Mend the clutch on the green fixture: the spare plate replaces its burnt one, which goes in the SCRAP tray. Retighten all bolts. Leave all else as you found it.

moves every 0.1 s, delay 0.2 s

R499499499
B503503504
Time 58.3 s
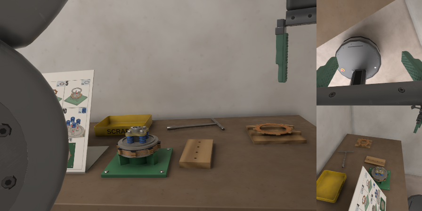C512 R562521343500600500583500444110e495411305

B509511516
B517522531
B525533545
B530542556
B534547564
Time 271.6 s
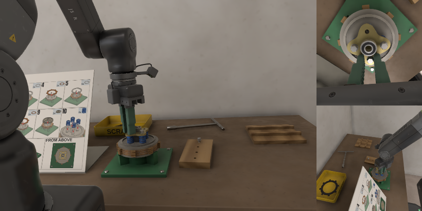C512 R477558416500600500558499419015e449418380

R510500497
R512500504
R508500505
R499500501
R494500498
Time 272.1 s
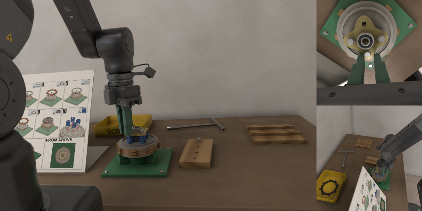C512 R478558415499600500559501419015e451418380

hold
hold
hold
hold
hold
hold
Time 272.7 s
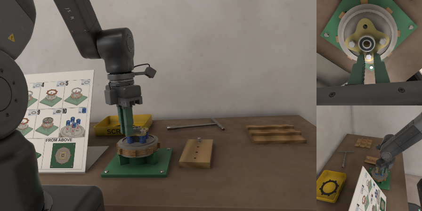C512 R477558415500600500558500419014e450418380

R499499500
hold
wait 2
R500499498500480500500
R501498497500460500500
R502498498500453500500
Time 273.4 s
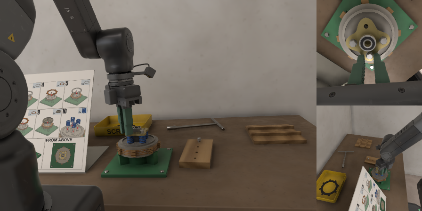C512 R477558415500600500567500426014e450418380

R503498498500455500485
R502499498500472500500
hold
R499500499500499500500
hold
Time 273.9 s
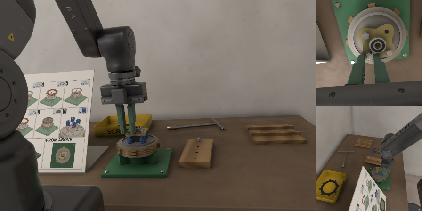C512 R478557414500600500597500477014e450417379

hold
R499500500500503500500
R498500500500518500500
R497500501500534500500
R497500501500542500500
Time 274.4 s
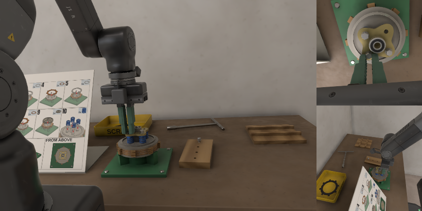C512 R478557414500600500594500467008e450417379

R497500501500544500500
R497500502500544500500
R498500502500541500500
R498500501501526500500
R499500500501510500500
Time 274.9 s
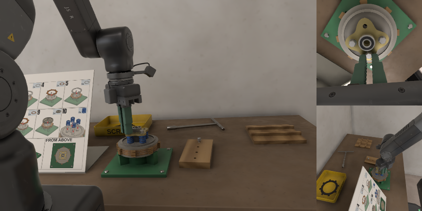C512 R476557415500600499545499411009e450418380

R500500500
hold
R500500500500501500510
R500500500500501500506
hold
hold
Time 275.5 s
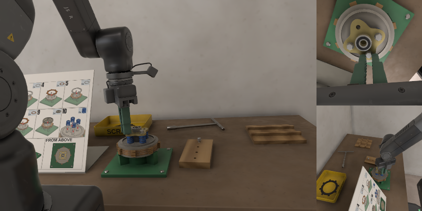C512 R476557415500600500537500407019e449418379

R500499499
hold
R500498499
R500490499
R502481501500498500504
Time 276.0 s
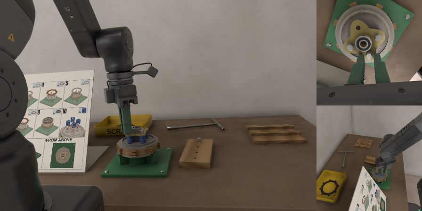C512 R476557415500600500537500407015e450417379

R512474505500493500500
R524472510500486500500
R537481515500480500500
R544493519500475500500
R547502521500474500500
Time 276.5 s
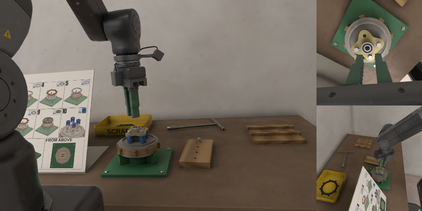C512 R486545420500600500554500416019e452415373

R547507521500474500500
R545516519500475499500
R542525518500476499500
R539533517500478499500
R536537516500480499500
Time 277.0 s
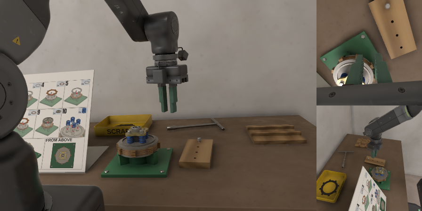C512 R511552432500600500587500450019e467426387

R532537514501481499500
R529533512501483500500
R521523509500488500500
R512514505500493499500
R504506502
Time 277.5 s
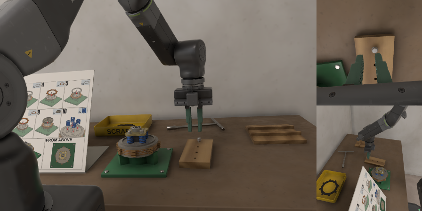C512 R528570440499600499598501481019e481442399

hold
hold
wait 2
R498505500500499500500
R498510500501498500481
R498508500
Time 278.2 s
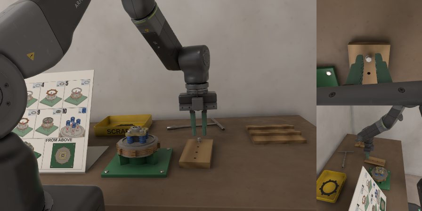C512 R529573441500600500599500484019e482445401

R499501499500500500500
hold
R499499500
hold
R499498500
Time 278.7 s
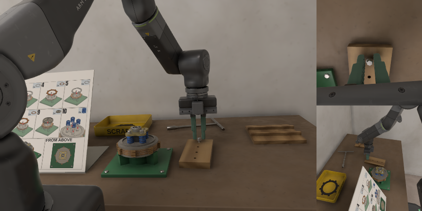C512 R529575441500600500599500485008e483446402

R499494499
R499489499
R499488499
R499489499
R499493500
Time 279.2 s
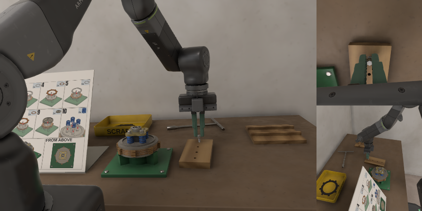C512 R529571441500600500599500485008e482444400

hold
hold
hold
R492493496
R483486493
R470476489
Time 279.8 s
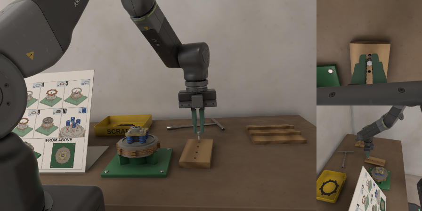C512 R528570441500600500599500485008e481442399

R459468485500500501500
R453464482
R452464482500500501500
R451466482
R452472481500499501500
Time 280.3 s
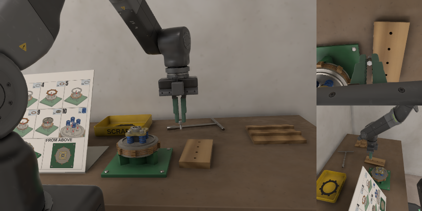C512 R507553433500600501599500485008e465425387

R459489484
R468505488500500502500
R482514493
R493515497
R498510499
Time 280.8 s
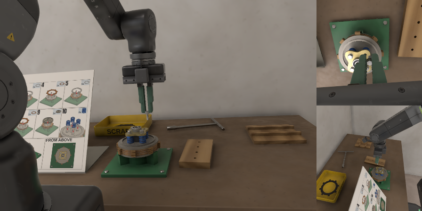C512 R489548425498600501599502485008e454418378

hold
hold
hold
hold
R500501499
R500503499
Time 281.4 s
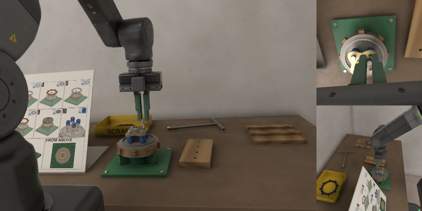C512 R488552425498600501599502485008e455419380

R500504499499500499500
R499503500
R499501500500500500500
R500500499
hold
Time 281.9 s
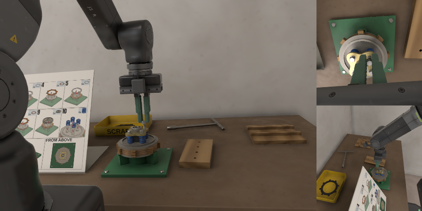C512 R488553425498600500599502485008e455420382

hold
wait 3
R499499498
hold
hold
hold
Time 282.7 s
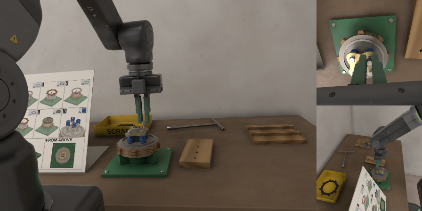C512 R488553424498600500599502485008e455420382

R500502499
R500504499
R500506499
R500506499
hold
hold
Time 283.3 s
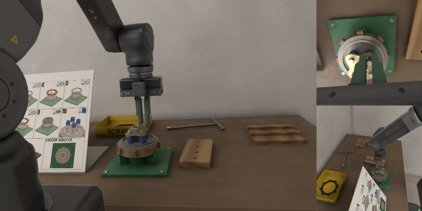C512 R488556425498600500599502485008e456421383

R499500499
hold
R500500499500503500500
R501500498500519499500
R502500498499537497500
R502500497499549498500
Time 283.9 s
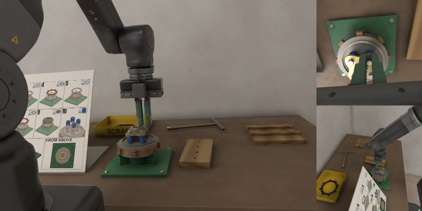C512 R488556424498600501596502474008e456421383

R502500496500556499500
R502500496500558500500
R501500496500554500510
R501500496500534500506
R500500498500512500500
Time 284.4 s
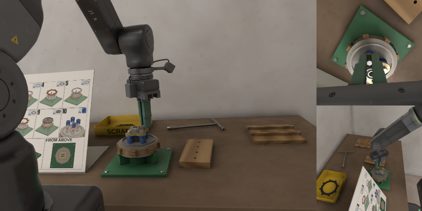C512 R489556423500600500531500405008e456421383

R500500498
R500500499500496500500
R499501501500477500500
R499503502500460500500
R499502501500470500500
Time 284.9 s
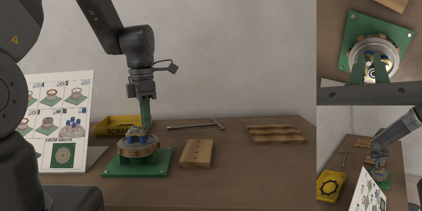C512 R490557423500600500542500409014e457421384

R499502500500488500500
hold
hold
R499503503
R498504506500501500500
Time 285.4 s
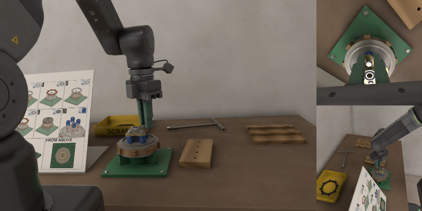C512 R490557424500600500559500419014e457421384

R493502501
R488501496
R492500492
R500500491
R508500497
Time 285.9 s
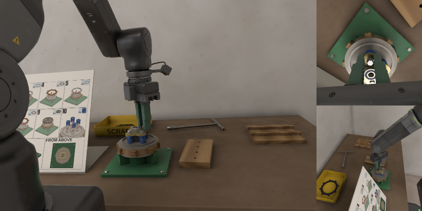C512 R488558423501600500558499419014e456421384

R512499504
R508499508
R500500508
R490500501
R486500494
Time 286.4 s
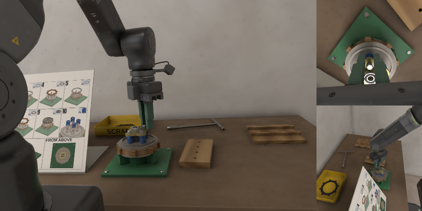C512 R490558425500600500558500419015e457422385

R490500490
R499500491
R508500497
R512500504
R508500508
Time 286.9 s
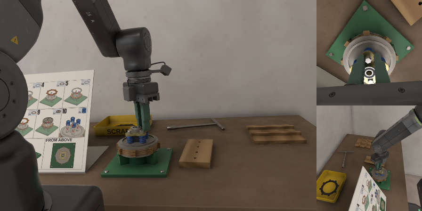C512 R488558423500600500558500419015e456421384

R499500508
R490500501
R486500494
R490500490
R500500491
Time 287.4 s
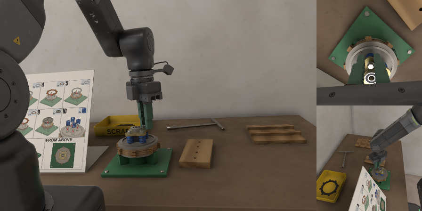C512 R488558423501600500558500419014e456421385

R509500497
R513500504
R508500508
R498500507
R490500501
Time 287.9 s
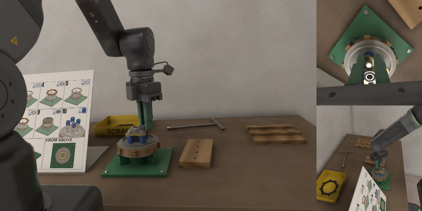C512 R490558425500600500558500419014e457422385

R486500494
R490500491
R499500491
R509500497
R513500504
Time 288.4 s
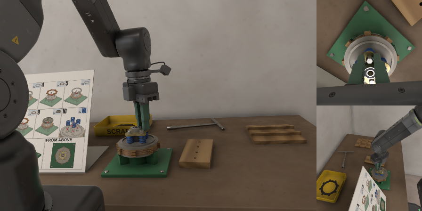C512 R488558422500600500558500419015e456421384

R508500507
R499500508
R490500502
R486500495
R490500490
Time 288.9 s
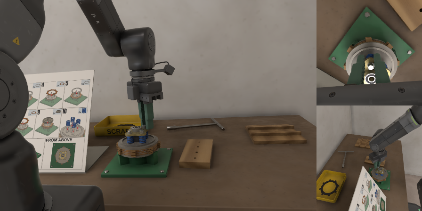C512 R490558425500600500558500419015e457422385

R499500491
R508500497
R512501504
R508500508
R499501508
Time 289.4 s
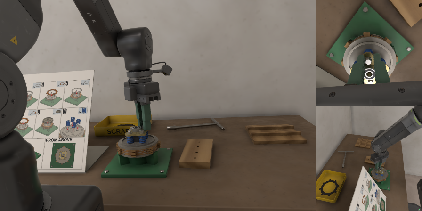C512 R489558424500600500558500419015e457422385

R490501501
R486501496
R492501495
R500501498
R503501499
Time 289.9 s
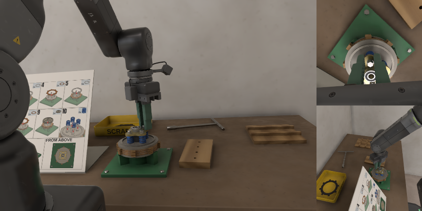C512 R488558424501600500558499419015e456422385

hold
hold
hold
hold
R501500505
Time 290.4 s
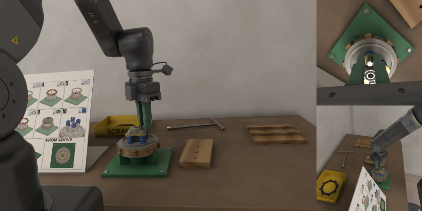C512 R489558424500600500558500419014e457422385

R501499508
R495499504
R489499498
R492500492
R501500490
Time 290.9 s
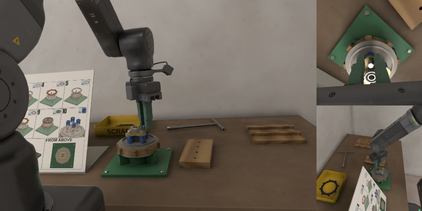C512 R488558423501600499558499419015e456422385

R509500496501500500500
R513499503
R508500508
R498500509
R489500502
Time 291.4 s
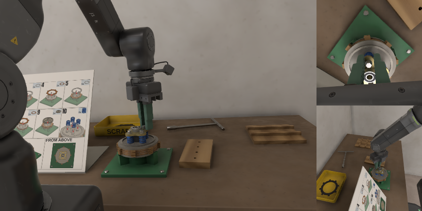C512 R490558425500600500558501419014e458422385

R486500494
R490500489
R499500489
R509500496
R513500503
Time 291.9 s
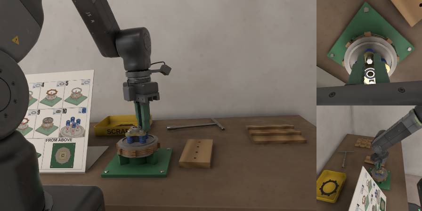C512 R488558422501600501558500419015e456421384

R508500508
R500500510
R490500503
R486500495
R490500489
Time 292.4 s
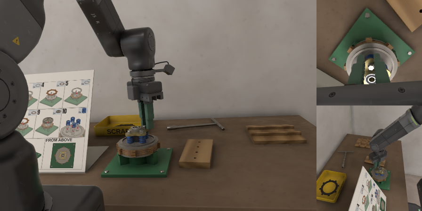C512 R490558425501600500558500419015e457422385

R499500489
R509500495
R513500503
R508500508
R499500509
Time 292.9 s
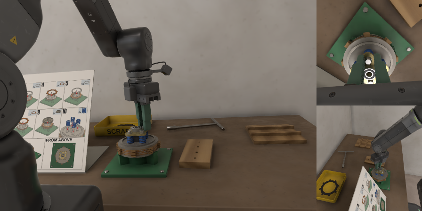C512 R489558424500600501558500419015e457422384

R489500503
R486500495
R490500489
R499500489
R509500496
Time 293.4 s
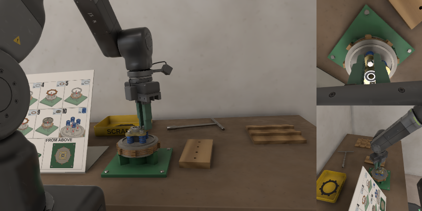C512 R488558423501600500558500419014e456421384

R513500503
R508500508
R499500509
R490500503
R486500495
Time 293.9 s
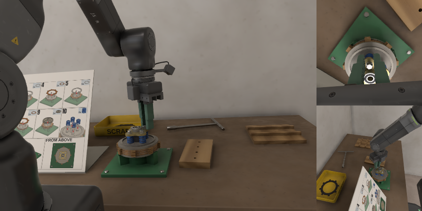C512 R490558425500600500558500419015e457422385

R490500490
R500500489
R509500496
R513500503
R508500508
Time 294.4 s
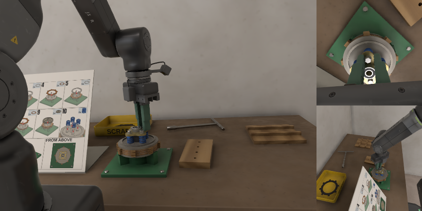C512 R488558423500600501558500419015e456421384

R498500509
R489500502
R486500496
R492500495
R502500499
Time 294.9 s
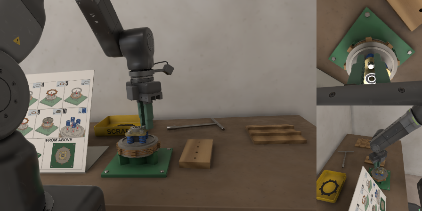C512 R489558424501600500558499419015e456422385

R504500500
R503500500
hold
hold
R500500504500500500500
